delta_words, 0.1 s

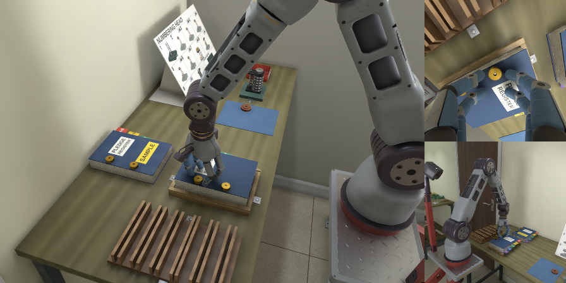R 6 664 645, 4 100 6, -73 -1 69, 35, tips 19 -26 147, 18 26 147, -18 25 146, -18 -25 146. Base. Camera 747, 3 65 76, 100 -5 0

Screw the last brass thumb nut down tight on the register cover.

R left 8 down 1 away 4 ccw 29t500500500i500501500m500500500r500499500 B500500500
